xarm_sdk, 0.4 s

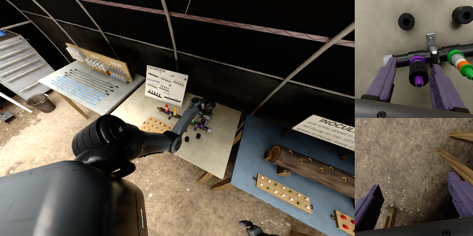R 469 -163 925, 0 0 -100, 0 100 0, 94. L 504 482 976, 0 0 -100, -42 91 0, 48. Base. Head 73 55. Camera 181 69 1719, 16 55 -82, 96 -29 0
right.set_servo_cartesian([468.5, -163.1, 925.4, -180.0, 0.0, -180.0])
right.set_gripper_position(850)
left.set_servo_cartesian([503.8, 481.7, 976.5, -179.9, -0.3, -154.9])
left.set_gripper_position(438)
base.move(0.0, 0.0, 0.0)
head.move(73.4, 54.9)

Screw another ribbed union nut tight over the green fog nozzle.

right.set_servo_cartesian([468.6, -163.1, 925.3, -180.0, 0.0, -180.0])
left.set_servo_cartesian([481.0, 452.3, 931.9, -180.1, 0.0, -107.1])
base.move(-0.1, 0.0, 0.0)
